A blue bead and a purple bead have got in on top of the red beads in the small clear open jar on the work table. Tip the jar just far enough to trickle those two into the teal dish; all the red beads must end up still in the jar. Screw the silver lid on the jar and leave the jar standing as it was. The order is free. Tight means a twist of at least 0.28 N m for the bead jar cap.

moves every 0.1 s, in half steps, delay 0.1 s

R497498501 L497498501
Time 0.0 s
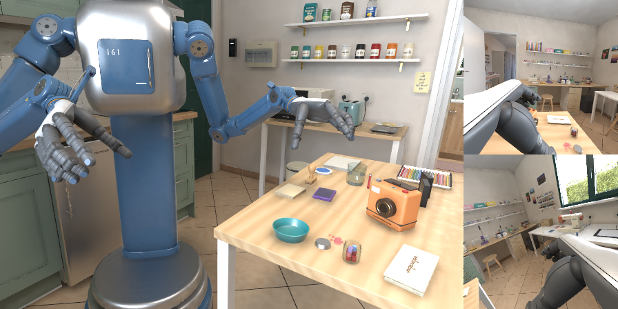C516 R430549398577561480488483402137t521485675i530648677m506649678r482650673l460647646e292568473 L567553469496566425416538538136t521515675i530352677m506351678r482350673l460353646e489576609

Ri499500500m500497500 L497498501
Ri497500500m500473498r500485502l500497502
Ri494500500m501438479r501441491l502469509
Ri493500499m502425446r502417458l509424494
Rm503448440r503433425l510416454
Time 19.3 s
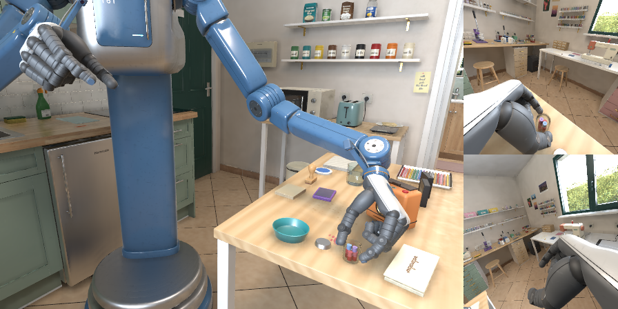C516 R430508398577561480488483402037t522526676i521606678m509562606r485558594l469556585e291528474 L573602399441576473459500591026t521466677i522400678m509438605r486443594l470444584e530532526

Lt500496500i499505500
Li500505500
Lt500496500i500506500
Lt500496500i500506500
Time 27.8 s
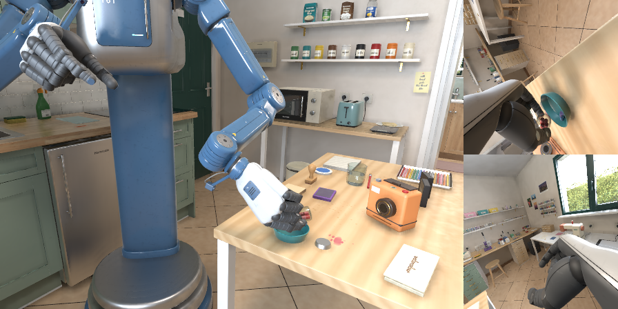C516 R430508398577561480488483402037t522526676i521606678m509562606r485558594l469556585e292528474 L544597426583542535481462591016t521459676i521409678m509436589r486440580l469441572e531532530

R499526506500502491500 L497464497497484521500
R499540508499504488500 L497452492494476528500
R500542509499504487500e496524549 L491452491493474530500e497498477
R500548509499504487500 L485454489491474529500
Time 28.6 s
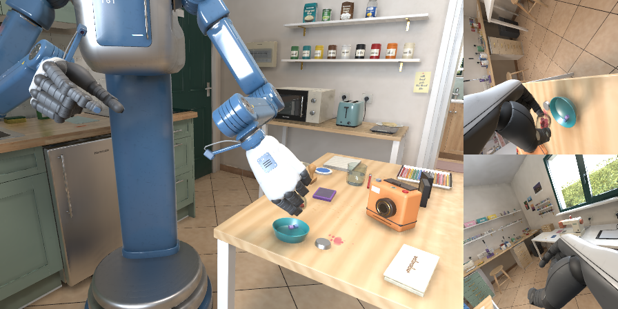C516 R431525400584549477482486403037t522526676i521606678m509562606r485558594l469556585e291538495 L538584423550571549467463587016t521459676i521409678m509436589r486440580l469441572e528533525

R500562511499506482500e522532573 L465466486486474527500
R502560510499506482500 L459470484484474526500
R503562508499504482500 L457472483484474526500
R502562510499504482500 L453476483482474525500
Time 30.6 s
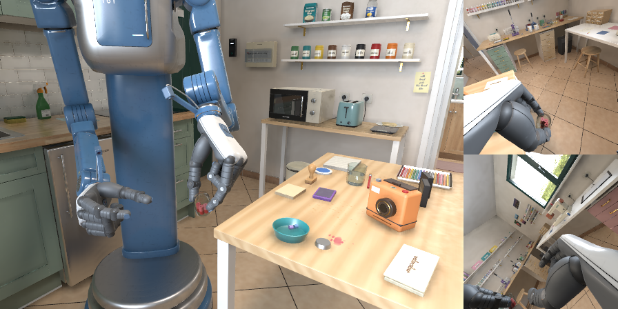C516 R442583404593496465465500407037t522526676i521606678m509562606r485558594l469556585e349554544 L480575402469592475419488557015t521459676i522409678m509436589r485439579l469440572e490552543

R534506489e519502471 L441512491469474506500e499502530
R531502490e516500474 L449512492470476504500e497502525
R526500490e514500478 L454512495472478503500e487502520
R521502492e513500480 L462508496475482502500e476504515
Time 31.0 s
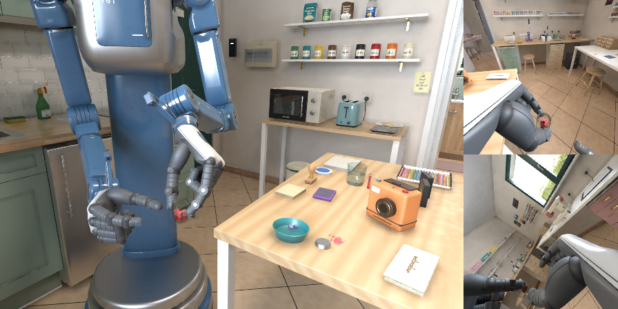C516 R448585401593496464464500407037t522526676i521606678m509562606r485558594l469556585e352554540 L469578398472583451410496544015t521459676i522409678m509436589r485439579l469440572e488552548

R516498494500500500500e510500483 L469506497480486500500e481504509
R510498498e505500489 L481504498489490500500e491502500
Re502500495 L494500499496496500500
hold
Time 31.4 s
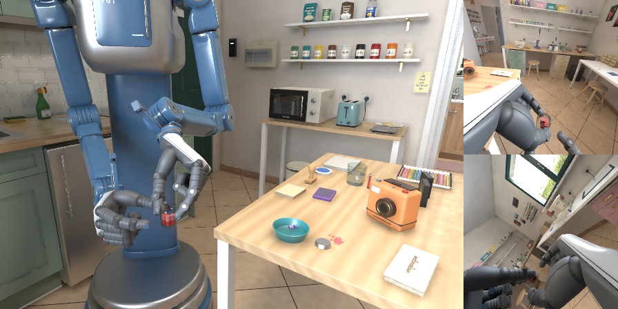C516 R452585400593496464464500407037t522526676i521606678m509562606r485558594l469556585e354554538 L464579397477577440407500536015t521459676i522409678m509436589r485439579l469440572e486553550

hold
hold
hold
R511500496t500502500i500498500e507500485
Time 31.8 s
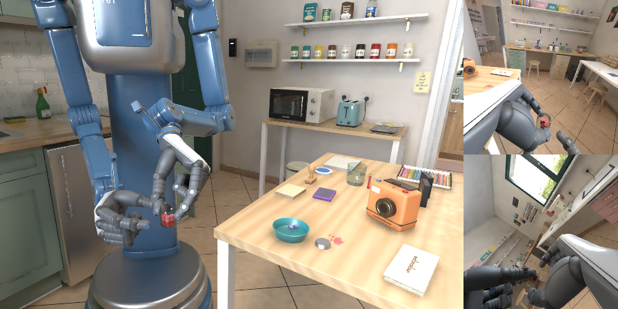C516 R452585400593497464464500407037t522526676i521606678m509562606r485558594l469556585e354554538 L464579397477576440407500536015t521459676i522409678m509436589r485439579l469440572e486553550

R524500491t500505500i500495500e511500474
R532498488t500505500i500495500e517500468
R528498486l501500499e513500471
R524500491t500512498i501488498m500500496r500500497l501500497e511500474
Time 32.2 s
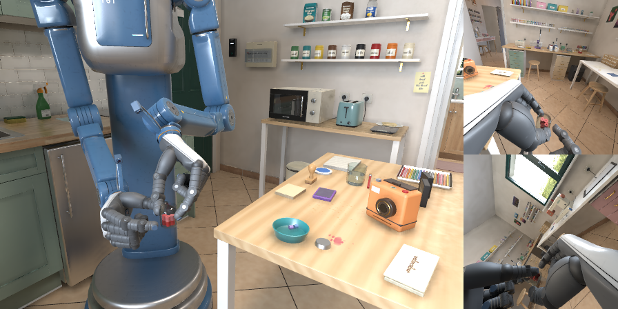C516 R457586397593496464464500407030t522531676i522602678m509561606r485558594l469556585e356554533 L464579397477577440407500536015t521459676i522409678m509436589r485439579l469440572e486553550

R518498495t500501500i500499500m500501500r500499500l501500500e509498480 L497496503
R507498499t500505499i500494499m500500499r500500499l500500499e506498487
R500498500t500495501i499505501m500500502r500500501l500500501e503500493
Re502502496
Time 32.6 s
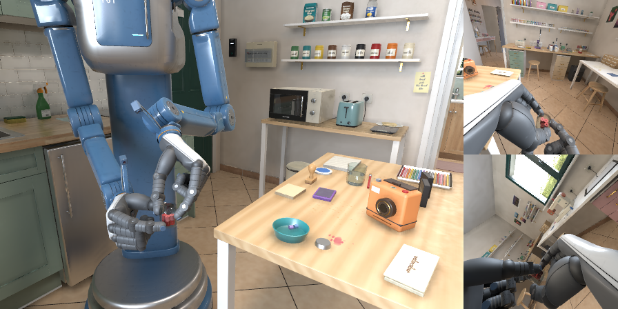C516 R460586396593496464464500407022t522536676i522597678m509561604r486557593l469556583e357553531 L464579397477576440407500536015t521459676i522409678m509436589r485439579l469440572e486553550

Ri499504501
hold
Rt500504500i500495500
Rt500506500i500493499
Ri500493499
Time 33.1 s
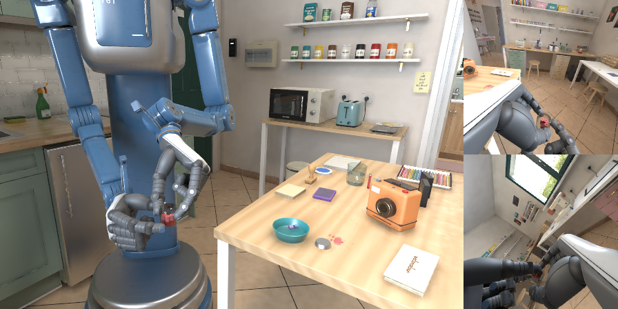C516 R460586396593497464464500407024t522535677i522599679m509561605r486557593l469556584e357553531 L464579397477576440407500536015t521459676i522409678m509436589r485439579l469440572e486553550

Rt500504500i500494500
Rt500503500i499500500
Rt500504500i500501500
Rt500502499i501495499
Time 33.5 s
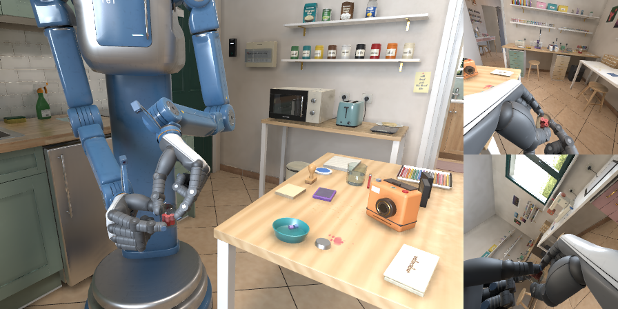C516 R460586396593497464464500407018t522539677i521595678m509561605r486557593l469556584e357553531 L464579397477576440407500536015t521459676i522409678m509436589r485439579l469440572e486553550

Rt500502499i501493499m500500496r500501496l501500497
Rr500500496
Rt500503500m500500495r500500496l501501496
Rt500504499i500495499m500500495r500500496l501501497
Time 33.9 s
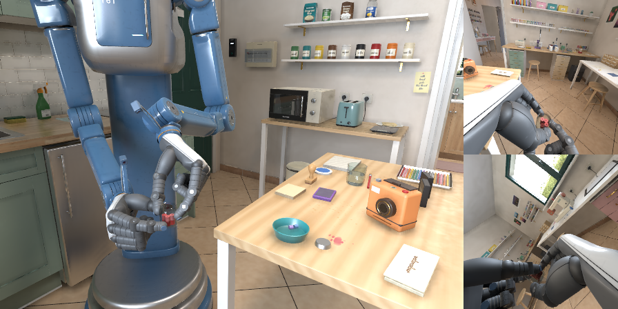C516 R460586396593497464464500407018t522539676i522594678m509562601r486557590l470556581e357553531 L464579397477577440407500536015t521459676i522409678m509436589r485439579l469440572e486553550

Rr500501496l500501497
Rm500501497r500501497l500501497
Rt500504499m500501498r500501497
Rt500505499i500494498m500501497r500501497l500500498
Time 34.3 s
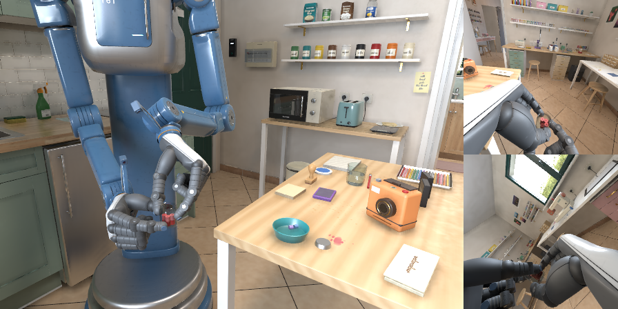C516 R460586396593497464464500407018t522539676i522594678m509562597r486558586l469557578e357553531 L464579397477577440407500536015t521459676i522409678m509436589r485439579l469440572e486553550

Rm500500497
Rm500500497r500502498l501501498
Ri501494499
hold
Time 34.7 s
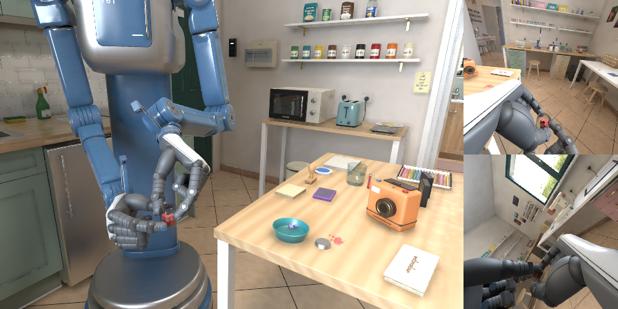C516 R460586396593497464464500407018t522539676i521594678m509563592r486560583l470559575e357553531 L464579397477577440407500536015t521459676i522409678m509436589r485439579l469440572e486553550

hold
Rt500503499i500497499
R499496502t500499500i500500499e497500492
Ri500501500e495500491
Rt500499500
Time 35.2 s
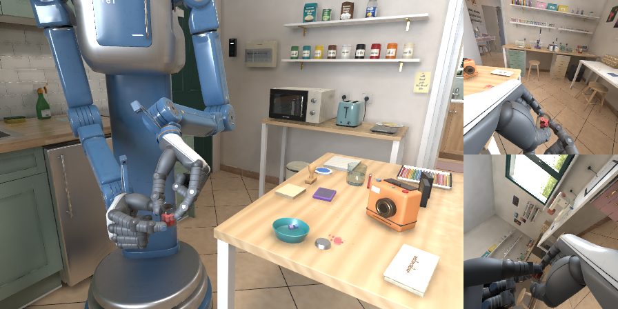C516 R460586396593497464464500407019t522539676i521595678m509563592r486560582l470559575e357553531 L464579397477576440407500536015t521459676i522409678m509436589r485439579l469440572e486553550

Rt500499500i500501500
Rt500498500
Ri500501500
Ri500501500
R497496501
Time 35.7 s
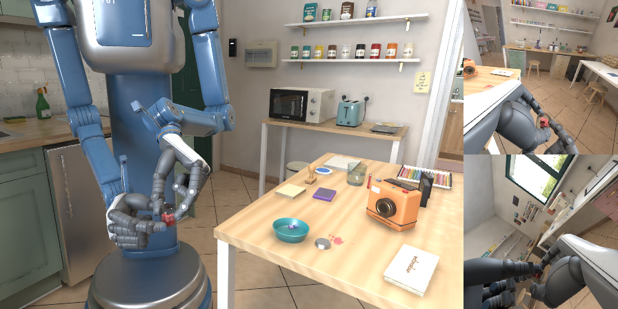C516 R460586396593497464464500407022t522537676i521597678m509563592r486560582l470559575e356553530 L464579397477576440407500536015t521459676i522409678m509436589r485439579l469440572e486553550

R497492501t500499500m500500502r500499502l500499502
R497490501m500501505r499500504l499500504e495500496
Rt500498500i500501500m500501506r499501505l501498507e495500496
Rm500501506r499501505l501498506
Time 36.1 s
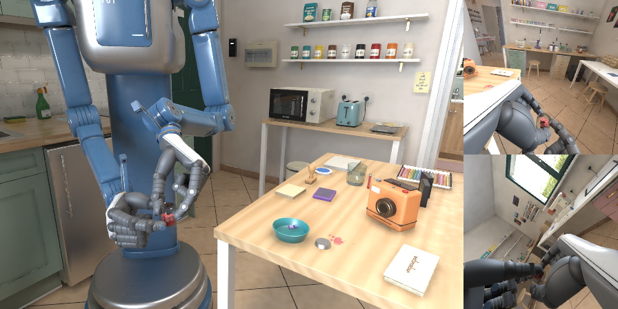C516 R460585396593497464464500407024t521536676i521598678m509563597r486560586l469558579e356554530 L464579397477576440407500536015t521459676i522409678m509436589r485439579l469440572e486553550

Rm500500503r500500503l501498504
Rm499500503r500499502l500500502
Rt500501500i500499500m499498506r501497505l500499502
Rt500504500i500496500
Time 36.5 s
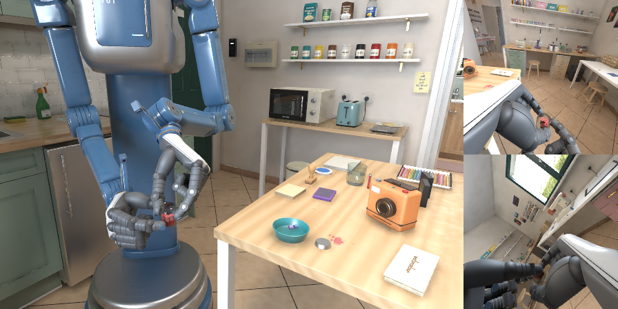C516 R460585396593497464464500407024t521535676i521599678m509562602r486559591l469556583e356554530 L464579397477576440407500536015t521459676i522409678m509436589r485439579l469440572e486553550

hold
Ri500496500
Rt500502501i500495500
Rt500502501 Lt503480494
Rt500503500i499500500
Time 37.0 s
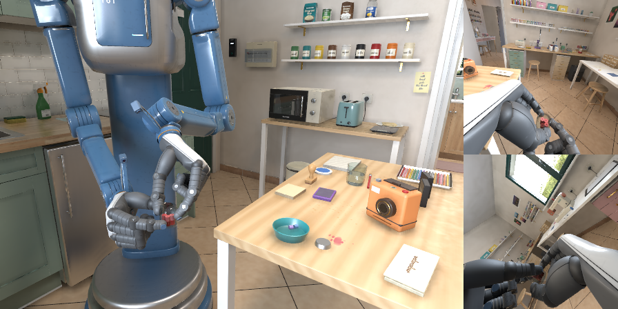C516 R460585396593497464464500407018t522539677i522594678m509561605r486557594l469555584e356554530 L464579397477576440407500536015t521459676i522409678m509436589r485439579l469440572e486553550

Ri500497499m500501500r499500499
Rt500506498i501492498m500501497r499500496l501501498
Rt501510497i502487497m500500495r500500496l501501496
Rm500500495r500500496
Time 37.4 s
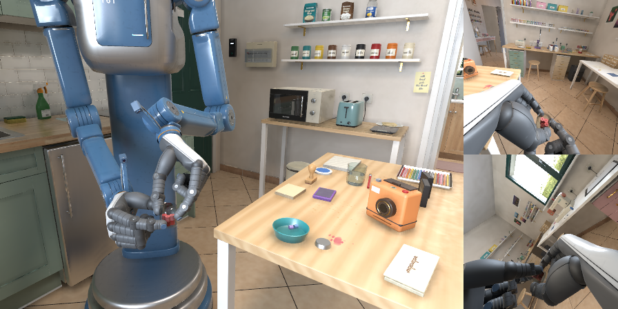C516 R460585396593497464464500407017t522540676i522594678m509562603r486557592l470556583e356554530 L464579397477576440407500536015t522459676i522408678m509436589r485439579l469440572e486553550

Rm500500495r500500496l501501496
Rt500510498m500500496r500500496l501501497
Ri501489497m500500496r500501496l501501497
Rm500500496r500501496l500501497
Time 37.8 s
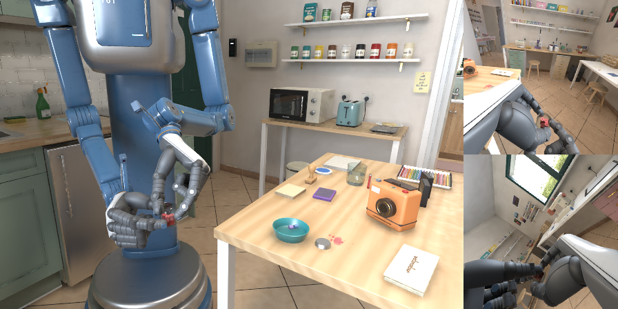C516 R460585396593497464464500407016t522541676i522593678m509562597r486557587l470557578e356554530 L464579397477576440407500536015t522459676i522408678m509436589r485439579l469440572e486553550

Rm500500496r500501496l500501497
Rm500500496r500501496l500501497 Lt501490498i501510498
Rm500501496l500501497 Lt501500500i500501500
Rr499502497 Lt500501500i500499500
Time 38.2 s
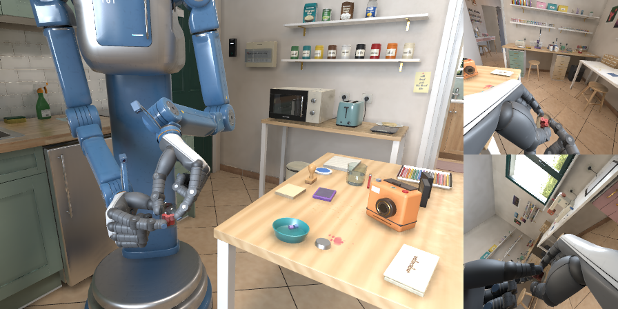C516 R460585396593497464464500407016t521541676i522593678m509562592r486558582l469558574e356554530 L464579397477576440407500536016t522459676i521408678m509436589r485439579l469440572e486553550

hold
R498496504 Lt500500499
Lt500501500i500499500
Lt500505500i500495500m500500501r500500501l500500501
Lt500509500i500491499m500500503r500501502l500500504
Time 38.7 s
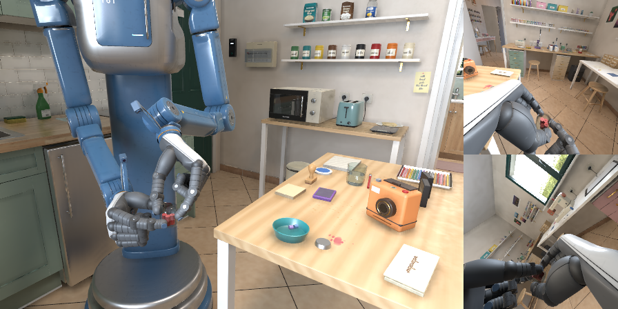C516 R460585396593497464464500407017t521541676i522593678m509563590r486560580l469559572e356554531 L464579397477576440407500536019t522461676i521406678m509436589r485439579l469440572e486553550

R497498501 Lt500511500i500490499m500503510r500503509l501503507
Li500493500m500503511r500502506l502505506
Lm499501510r501504506l501502506
Lm499499506r501502505l501501504
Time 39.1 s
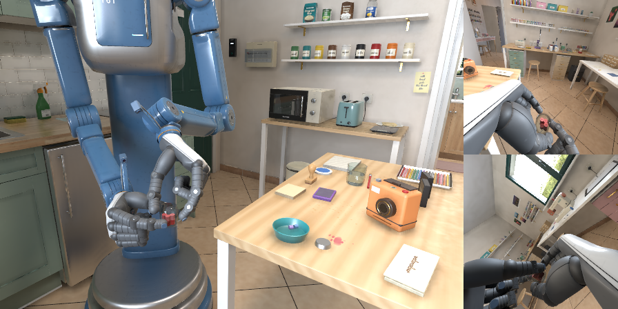C516 R460585396593497464464500407017t521540676i522593678m509563590r486560580l469559572e356554531 L464579397477576440407500536034t521473676i521395678m509439600r486442587l469445580e486553550

Lm500499504
Ll501500502
L500490504r499499502
L503476508l500500501
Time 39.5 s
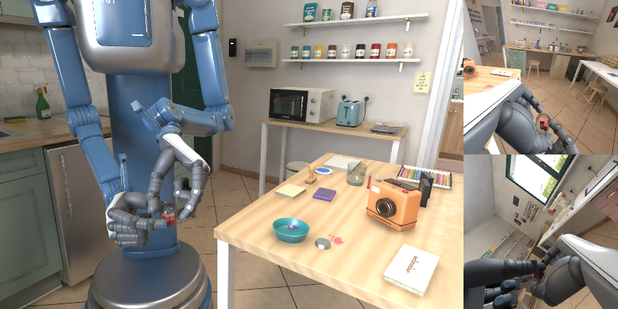C516 R460585396593497464464500407017t521540676i522593678m509563590r486560580l469559572e356554531 L464579397477576440407500536036t522473676i521394678m509438605r486444591l470445584e486553550

L509458513r500499502
L516448518504496500500
L537452519510492498500e512498483
L563468515517486497500e516496470
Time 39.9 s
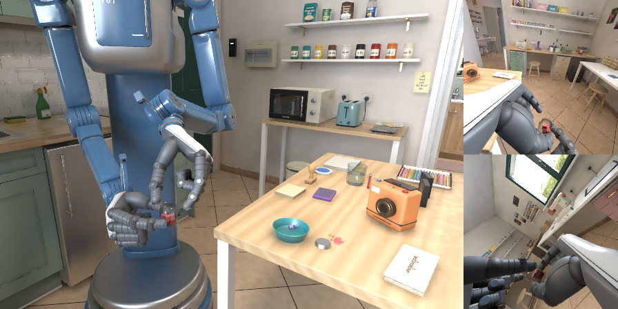C516 R460585396593497464464500407017t521540676i522593678m509563590r486560580l469559572e355554531 L467571400478577441406499534036t522473676i521394678m509438605r486443593l469445584e487553550

L589486512524482495500e520496461
L598500511528478497500e514496454
L601508510528478495500e516494450
L601512508529478493500e518492446
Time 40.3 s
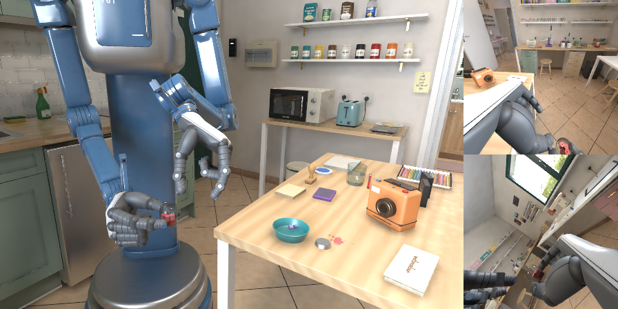C516 R460585396593497464464500407017t521540676i522593678m509563590r486560580l469559572e355554531 L485569402486586451402497522036t522473676i521394678m509438605r486443594l469445584e491552543

L601514508529476493500e518490445
Rt502511498m500501499r500502499 L601518508527476494500e518490445
L601522508526476496500e521488448
L599530509526476496500e520486450
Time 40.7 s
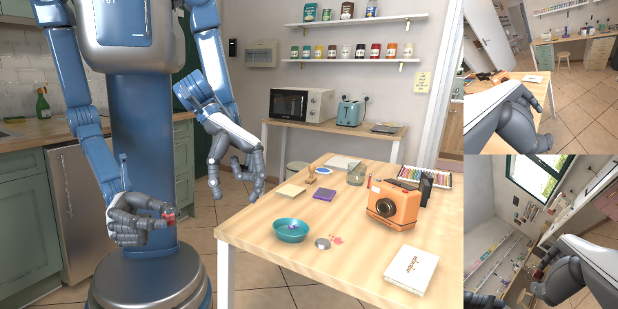C516 R460585396593497464464500407017t521540677i522593678m509564589r486561579l469559572e355554531 L506573405496594466400497506036t522473676i521394678m509438605r486443594l469445584e495550534

L596534510523476497500e521486453
L594538510521476498500e520486456
L595542512520476500500e519486458
L593546513518476499500e518484460
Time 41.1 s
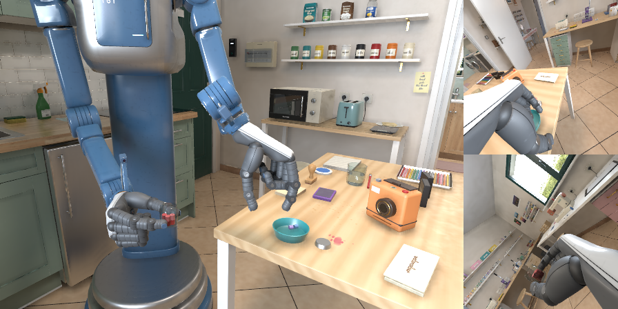C516 R460585396593497464464500407017t522540677i522593678m509564589r486561579l469559572e355554531 L524580407500598479400498491036t522473676i521394678m509438605r486443594l469445584e498548528

L590550514517476501500e520484461
L588550513515476500500
L582548513513478499500
L574544511513480501500
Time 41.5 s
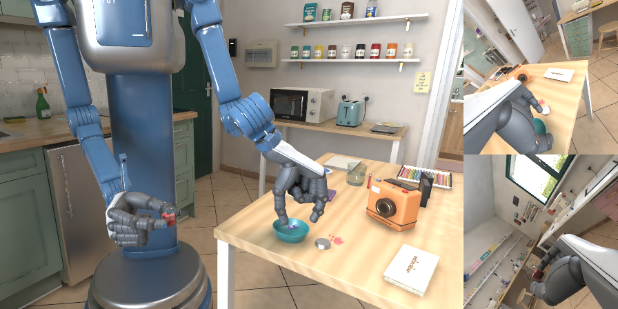C516 R460585396593497464464500407017t522540677i522593678m509564589r486561579l469559572e355554531 L543590410500600491403498474036t522473676i521394678m509438605r486443594l469445584e502545520

L563536511511484500500
L553528509509486500500
L534520507505490498500
L515508505
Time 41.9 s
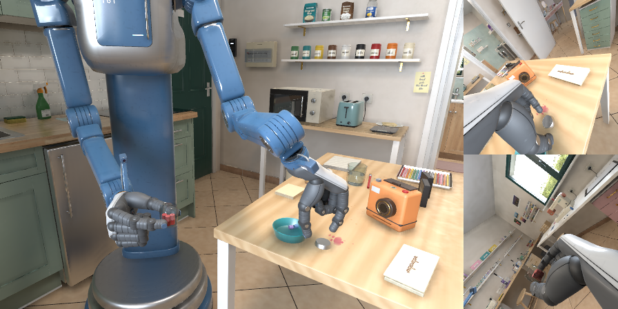C516 R460585396593497464464500407017t522540677i522593678m509564589r486561579l469559572e355554531 L558600413499600500408499462036t522473676i521394678m509438605r486443594l469445584e505541512

hold
hold
hold
Lt500499500i500501500
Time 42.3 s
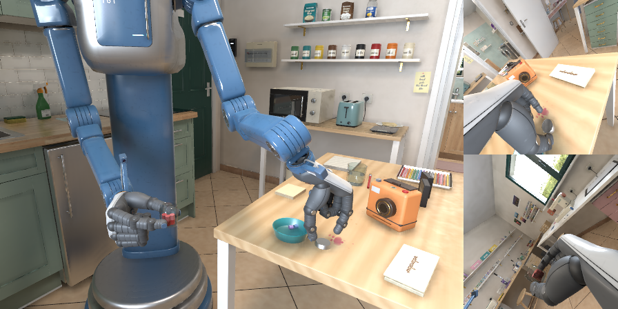C516 R460585396593497464464500407017t522540677i522593678m509564589r486561579l469559572e355554531 L560600413500600500408500461036t522473676i521394678m509438605r486443594l469445584e505541513

L497500501
L497504503t500494500i500506500m500500499r500500499l501500499
L495508506t500499500i500501500m500500501r499500500l501500500
L495508506t500499500i500502500m500500501
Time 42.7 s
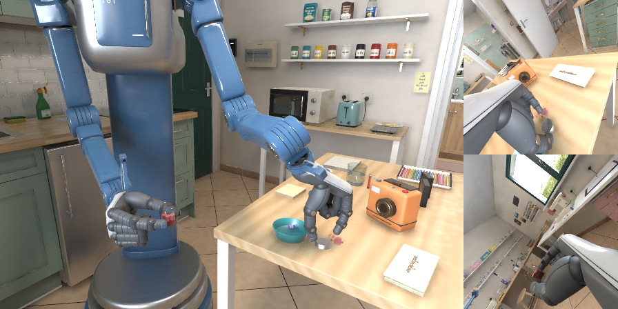C516 R460585396593497464464500407017t522540677i522593678m509564589r486561579l469559572e355554531 L559601413500600500408500461031t522470676i522397678m509438605r486443593l470445584e505541513

L496508505r500500501l500500501
L497508503t500499500i500501500
L497510503
L499510502
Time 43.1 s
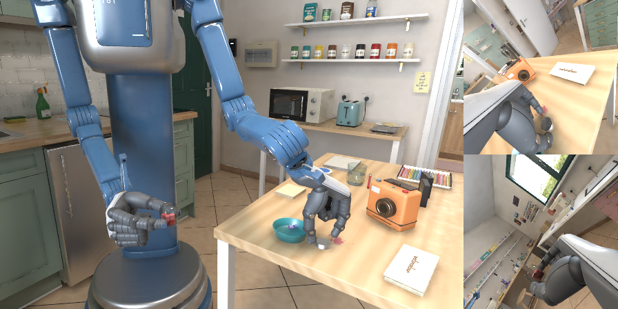C516 R460585396593497464464500407017t522540677i522593678m509564589r486561579l469559572e355554531 L559604414500600500408500461031t522470676i522397678m509438606r486443594l470445585e504542513

L499508502
L497506501
L497506501
L497506501
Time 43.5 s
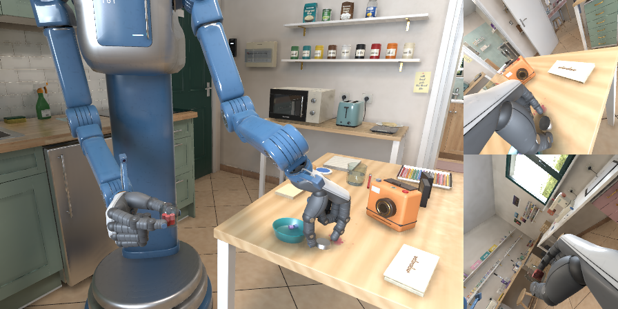C516 R460585396593497464464500407017t522540677i522593678m509564589r486561579l469559572e355554531 L559606414500600500408500461031t522470676i522397678m509438606r486443594l470445585e504542513

L499506502e507496494
L497496501e501498494
hold
hold
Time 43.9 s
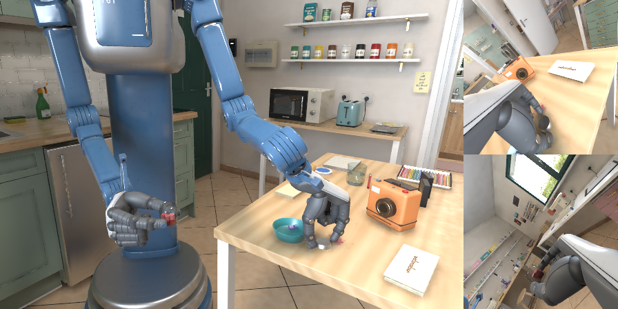C516 R460585396593497464464500407017t522540677i522593678m509564589r486561579l469559572e355554531 L559606414501600500408500461031t522470676i522398678m509438606r486443594l470445585e503542513

hold
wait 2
Lt500498500i500503500
Lt500496500i500505500
hold
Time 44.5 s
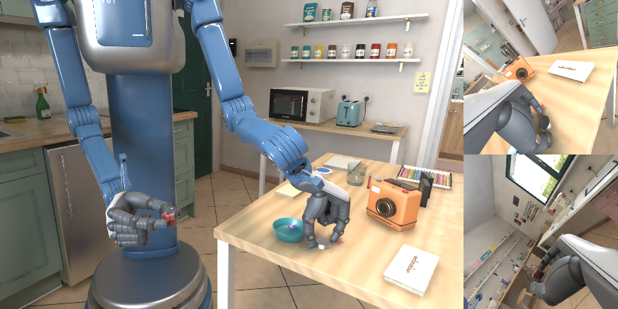C516 R460585396593497464464500407017t522540677i522593678m509564589r486561579l469559572e355554531 L559606414500600500408500461029t522469676i522399678m509438606r486443594l470445585e504542513

Lt500497500i500505500
Lt499497500i499505500
Li499505500
Lt500497500i500506500
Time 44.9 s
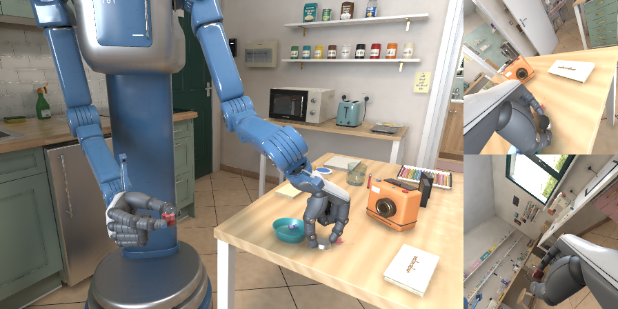C516 R460585396593497464464500407017t522540677i522593678m509564589r486561579l469559572e355554531 L559606414500600500408500461022t521465676i521404678m509438606r486443594l470445585e504542513

Lt500497500i500506500
Lt500501500i500503499
Lt501495499i501507498m500500498r500500498l500500499
Lt501494499m500500497r500500497l500500498
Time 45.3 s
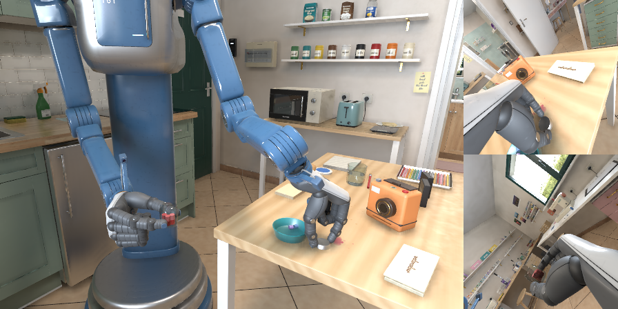C516 R460585396593497464464500407017t522540677i522593678m509564589r486561579l469559572e355554531 L559606414500600500408500461020t521465677i521408678m509438606r486443594l470445585e504542513

Lt501492499i501506499m500500496r500499497l501499497
Rt500511497i501490498 Lr500499497
Lm500500498
Ll500500499
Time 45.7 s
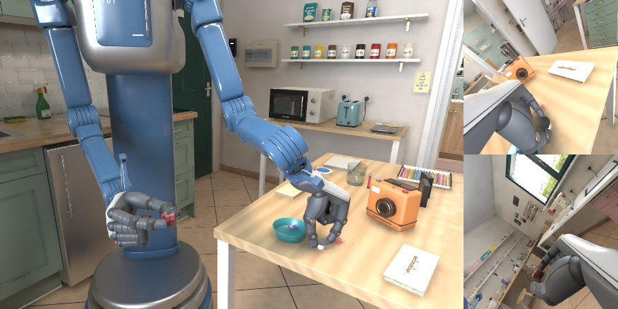C516 R460585396593497464464500407017t521541676i521593678m509564589r486561579l469559572e355554531 L559606413500600500408500461018t521463677i522409678m509438602r486442590l470444582e504542513

Rt501512497i502487497 L499494502
Rt501514496i502484496 L499478502m500500499
Rt501515496 L497456503
Rt502516496i503483496 L491432500500502500500r500500499l500500499
